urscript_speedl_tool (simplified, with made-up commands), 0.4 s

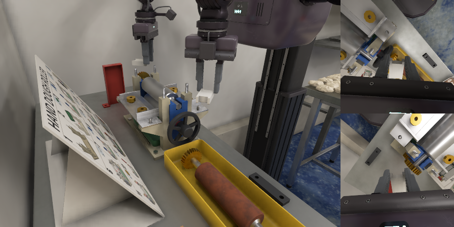R -79 186 760, 0 100 0, -24 0 -97, 31. L 93 193 504, 1 100 0, 93 -1 -36, 31. Base. Camera 391, 0 47 88, 100 1 0

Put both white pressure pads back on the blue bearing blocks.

right: speedl(in_tool([0.063, 0.096, -0.059, 0.00, 0.00, -1.54]), a=5)
right: rq_move(203)
left: speedl(in_tool([0.008, -0.129, -0.078, 0.00, 0.01, 1.47]), a=5)
left: rq_move(207)
set_base([0.000, 0.000, 0.000])
